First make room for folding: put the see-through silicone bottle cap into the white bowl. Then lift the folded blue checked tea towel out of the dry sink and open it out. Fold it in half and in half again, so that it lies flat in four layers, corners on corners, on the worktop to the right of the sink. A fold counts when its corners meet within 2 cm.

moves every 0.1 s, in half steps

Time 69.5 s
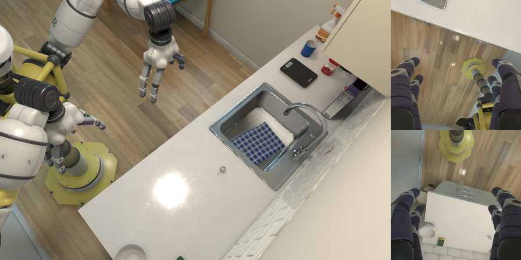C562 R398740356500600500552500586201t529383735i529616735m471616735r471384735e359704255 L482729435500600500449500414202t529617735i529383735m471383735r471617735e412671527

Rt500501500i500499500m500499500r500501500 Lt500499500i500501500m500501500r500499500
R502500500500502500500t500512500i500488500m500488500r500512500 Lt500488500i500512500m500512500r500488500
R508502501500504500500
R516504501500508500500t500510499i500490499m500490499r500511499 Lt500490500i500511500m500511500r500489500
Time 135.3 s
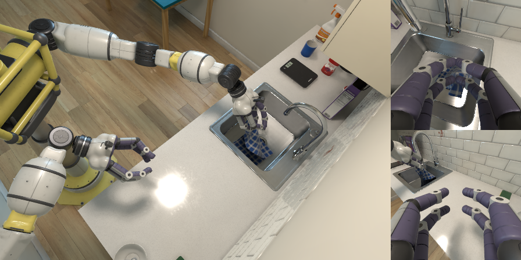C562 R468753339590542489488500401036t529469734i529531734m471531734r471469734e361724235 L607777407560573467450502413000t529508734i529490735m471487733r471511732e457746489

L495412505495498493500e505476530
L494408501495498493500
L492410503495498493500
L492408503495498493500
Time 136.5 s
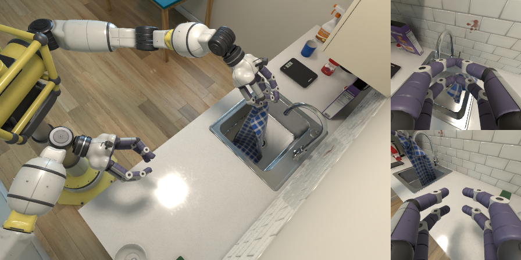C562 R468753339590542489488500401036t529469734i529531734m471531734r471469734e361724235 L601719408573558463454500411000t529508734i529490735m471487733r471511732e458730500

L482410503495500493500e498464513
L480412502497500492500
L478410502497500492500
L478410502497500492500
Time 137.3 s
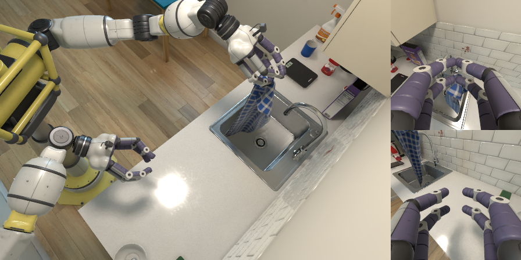C562 R468753339590542489487500401036t529469734i529531734m471531734r471469734e361724235 L593681409579547460455500411000t529508734i529490735m471487733r471511732e457716503

R499502504 L476414500497500492500e492462503
R499504506500498500500 L473414497497500492500
R501504508500496500500 L471420497497500492500
R502504510500496500500 L469420495497500494500
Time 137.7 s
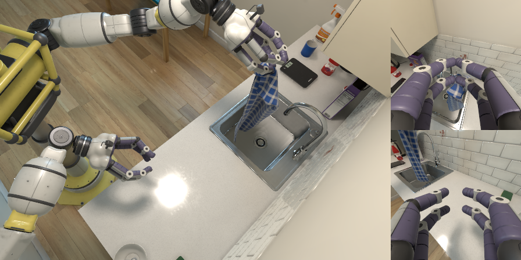C562 R468754340590542490489500401036t529469734i529531734m471531734r471469734e361724235 L587663409581542459454500411000t529508734i529490735m471487733r471511732e456708502

R500506514500494498500 L466422492497500494500
R499508516500492498500 L464424490
R499510516502492498500 L459430487499500496500
R500510520502492500500 L457428485e486458492
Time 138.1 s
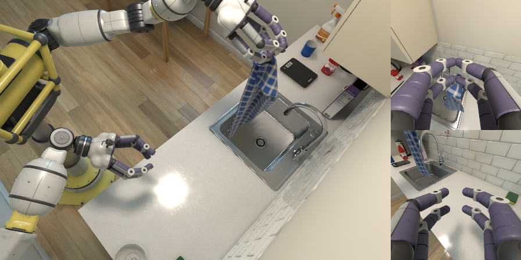C562 R468755344591541495494500400036t529469734i529531734m471531734r471469734e361726235 L579647406582540458454500411000t529508734i529490735m471487733r471511732e454700500

R500512524500490500500 L457434485500500498500e486458490
R501512526500490498500 L454432484498500498500e486458488
R500512524500490498500 L452440482498500498500e488464488
R500514522502490498500 L452446482e488466488
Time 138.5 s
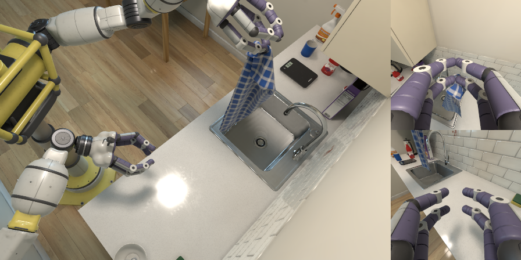C562 R469758350591541500501500400036t529469734i529531734m471531734r471469734e362728236 L569634403582538458454500411000t529508734i529490735m471487733r471511732e451692498

R500514524502490498500 L452450480500500498500e488470488
R498514525502490498500 L449454477
R498512525500488498500 L449462475
R498512525500490498500 L447466475
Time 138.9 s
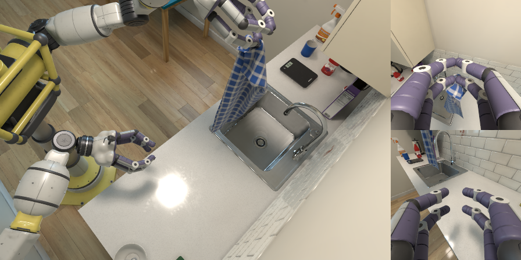C562 R469761355592539507508500400036t529469734i529531734m471531734r471469734e362731235 L559625398583537458454500411000t529508734i529490735m471487733r471511732e448686495

R498512525501490496500 L447474475
R498514525501490496500 L446478473
R498516523501490496500 L446482471
R498514523502490498500 L446482469
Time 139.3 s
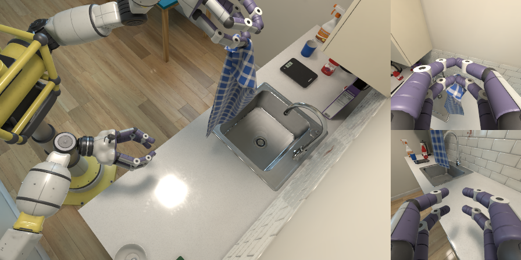C562 R468763361592537513514500401036t529469734i529531734m471531734r471469734e362735235 L547620393583537458454500411000t529508734i529490735m471487733r471511732e447683493

R498514525502490498500 L446482473e490480492
R500512520501492496500 L453484476
R499512518502494498500 L460488481
R500510514500494498500 L466490482
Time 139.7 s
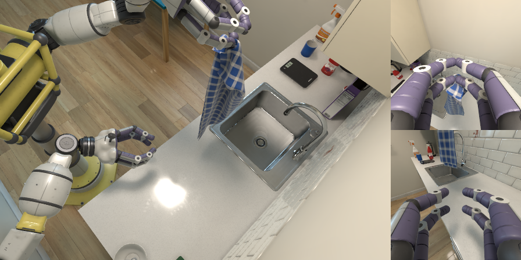C562 R468766365592535518519500402036t529469734i529531734m471531734r471469734e362738236 L537617388583537458455500411000t529508734i529490735m471487733r471511732e445680491

R500506512500494498500 L471490485
R498504511 L476492488500500500500
R499504506 L484494491
R501504506500498500500 L493498493
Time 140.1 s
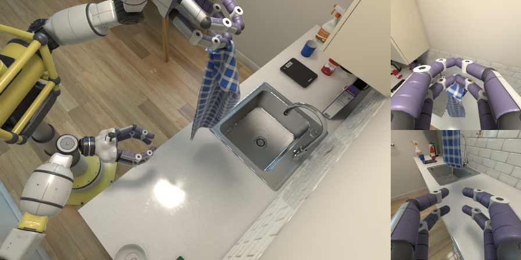C562 R468767367592534520521500402036t529469734i529531734m471531734r471469734e362739236 L533616385583537458455500411000t529508734i529490735m471487733r471511732e445679489

L498500498
L498500500
hold
hold
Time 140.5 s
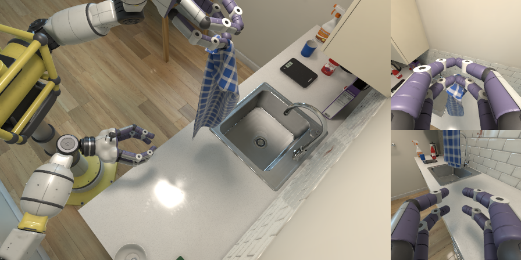C562 R468767368592534520522500402036t529469734i529531734m471531734r471469734e362739236 L532616385583537458455500411000t529508734i529490735m471487733r471511732e444679489

hold
hold
hold
hold
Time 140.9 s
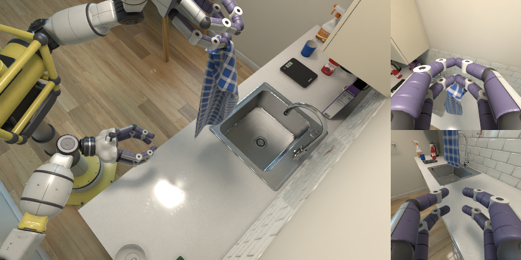C562 R468767368592534521522500402036t529469734i529531734m471531734r471469734e362739236 L532616385583537458455500411000t529508734i529490735m471487733r471511732e444679489

hold
hold
hold
hold
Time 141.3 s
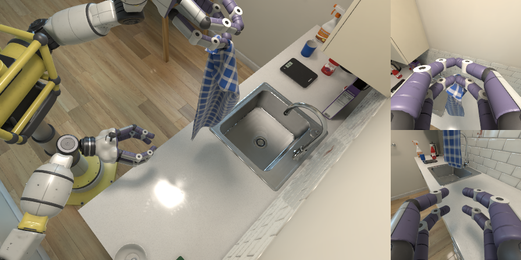C562 R468767368592534521522500402036t529469734i529531734m471531734r471469734e362739236 L532616385583537458455500411000t529508734i529490735m471487733r471511732e444679489

hold
hold
hold
hold
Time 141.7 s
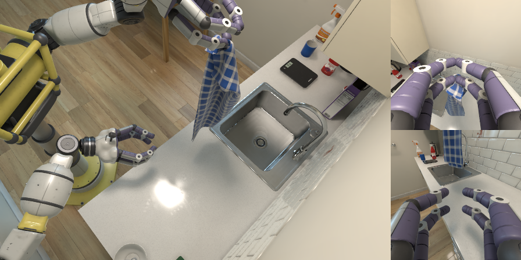C562 R468767368592534521522500402036t529469734i529531734m471531734r471469734e362739236 L532616385583537458455500411000t529508734i529490735m471487733r471511732e444679489

hold
hold
hold
hold
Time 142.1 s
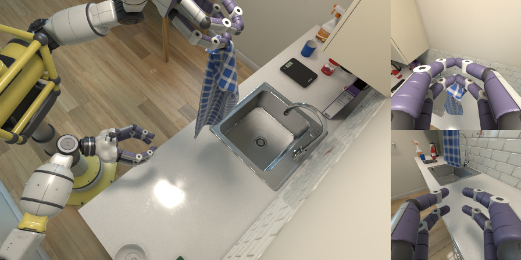C562 R468767368592534521522500402036t529469734i529531734m471531734r471469734e362739236 L532616385583537458455500411000t529508734i529490735m471487733r471511732e444679489

hold
hold
hold
hold
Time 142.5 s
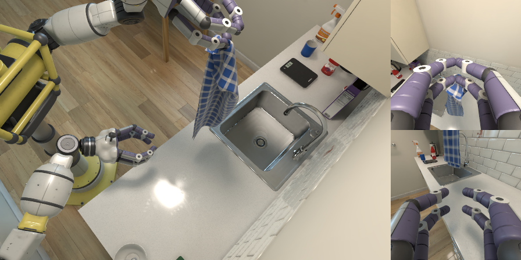C562 R468767368592534521522500402036t529469734i529531734m471531734r471469734e362739236 L532616385583537458455500411000t529508734i529490735m471487733r471511732e444679489

hold
hold
hold
hold
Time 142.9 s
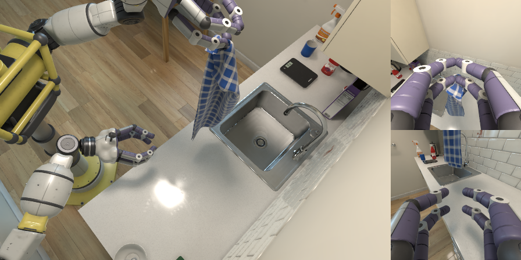C562 R468767368592534521522500402036t529469734i529531734m471531734r471469734e362739236 L532616385583537458455500411000t529508734i529490735m471487733r471511732e444679489

hold
hold
hold
hold
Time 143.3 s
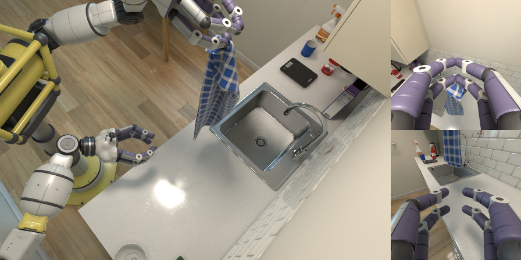C562 R468767368592534521522500402036t529469734i529531734m471531734r471469734e362739236 L532616385583537458455500411000t529508734i529490735m471487733r471511732e444679489

hold
hold
hold
hold
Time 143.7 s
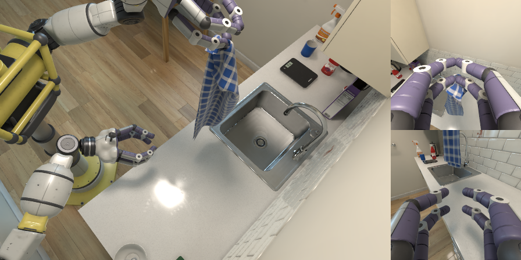C562 R468767368592534521522500402036t529469734i529531734m471531734r471469734e362739236 L532616385583537458455500411000t529508734i529490735m471487733r471511732e444679489

hold
hold
hold
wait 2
L500500500500502500500
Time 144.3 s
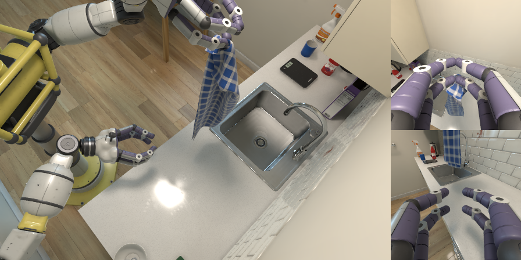C562 R468767368592534521522500402036t529469734i529531734m471531734r471469734e362739236 L532616385583537458455500411000t529508734i529490735m471487733r471511732e444679489

R500500500502498500500
R502500498 L500500502500504500500
R504502497500498498500 L500498500500508500500
R504502497500498498500 L500498502500510500500
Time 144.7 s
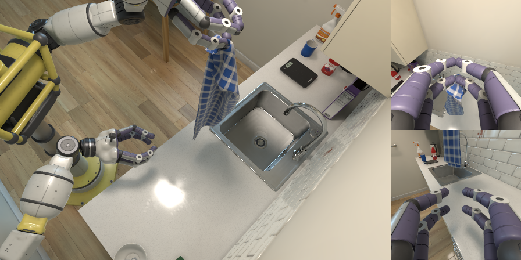C562 R469767367592534522523500403036t529469734i529531734m471531734r471469734e361740235 L532615385581537455452500412000t529508734i529490735m471487733r471511732e445679490

R504502497500496498500 L500500502500510500500
R505502495 L500500500500512500500
R505502495502494500500 L500500500500516500500
R508502497502494500500 L502500502500516500500
